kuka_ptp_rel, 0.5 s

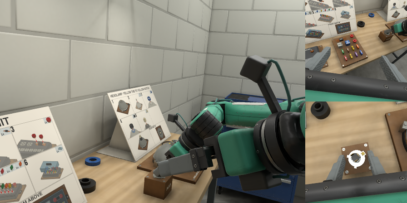R joints 74 51 -79 133 -136 100 94, 528 -228 82, 57 -19 -80, -32 -95 0, 50. L joints 44 47 -5 143 -101 87 18, 453 192 288, 60 -62 -51, -74 -67 -6, 110. Torso joints 607. Base. Camera 487 578 446, 11 -98 -18, -99 -12 8

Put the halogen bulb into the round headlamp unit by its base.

R: PTP_REL {A1 -0.03, A2 -0.06, A3 -0.03, A4 -0.16, A5 -0.01, A6 -0.04, A7 -0.05}
R: GRIP(21.0)
